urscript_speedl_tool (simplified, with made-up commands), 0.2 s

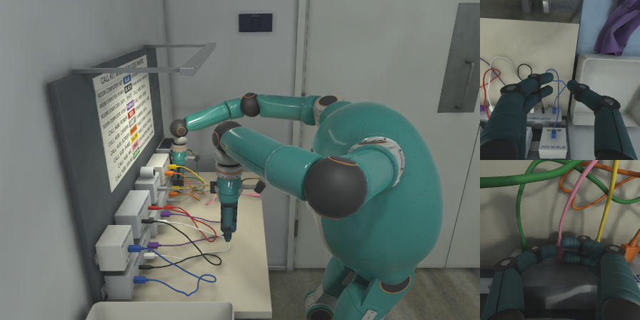R -254 649 1344, -7 100 -1, 5 0 -100, 4, tips 0 -12 130, 12 9 130, -12 10 131. L -34 486 746, -4 100 0, -1 0 -100, 21, tips 0 20 145, 12 -18 146, -12 -18 147. Base. Camera 682, 0 38 93, 100 1 0

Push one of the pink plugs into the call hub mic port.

right: speedl(in_tool([0.000, 0.000, 0.000, 0.00, 0.00, 0.00]), a=5)
right: rq_move(226)
right: set_thumb([0.000, -0.031, 0.013])
right: set_index([0.000, 0.029, 0.008])
right: set_middle([0.000, 0.029, 0.010])
left: speedl(in_tool([0.000, 0.000, 0.000, 0.00, 0.00, 0.00]), a=5)
left: rq_move(213)
left: set_thumb([0.000, 0.000, 0.000])
left: set_index([0.000, 0.000, 0.000])
left: set_middle([0.000, 0.000, 0.000])
set_base([0.000, 0.000, 0.00])
